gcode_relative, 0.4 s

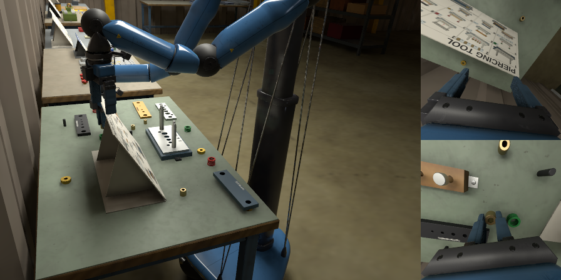R 472 -475 49, 0 0 -100, -10 99 0, 24. L 639 -4 325, 0 0 -100, 0 100 0, 94. Base. Camera 986 918 691, -57 -69 -44, -79 61 5

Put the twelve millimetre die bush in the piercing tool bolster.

T1 G91 G1 X-53.7 Y61.4 Z31.2 A0.8 B0.7 C13.0 S0.1
